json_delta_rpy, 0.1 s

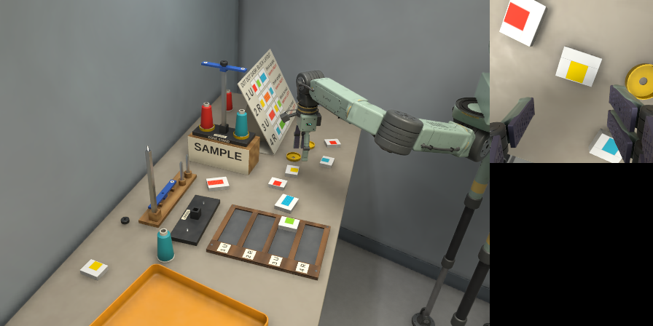R 718 -4 99, 0 1 -100, 34 -94 -1, 72. Base. Camera 595 1288 859, 20 -82 -54, -97 -26 3

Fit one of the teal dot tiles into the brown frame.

{"arm": {"position": {"x": 1.5, "y": -23.9, "z": 0.8}, "rotation": {"roll": 0.1, "pitch": 0.0, "yaw": -5.0}}}
